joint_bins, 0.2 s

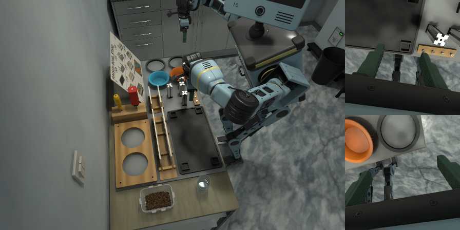R joints 126 67 -77 119 -77 106 -126, 414 -326 1053, 1 0 -100, 0 -100 0, 110. L joints 143 37 -104 112 111 -85 71, 444 147 1031, 0 1 -100, -2 -100 -1, 60. Torso joints 404. Base. Camera 600 867 1858, -5 -59 -81, -99 11 -2

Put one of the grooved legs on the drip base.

128 128 128 128 128 128 128 255 118 101 130 113 123 135 138 138 128 128 128 128
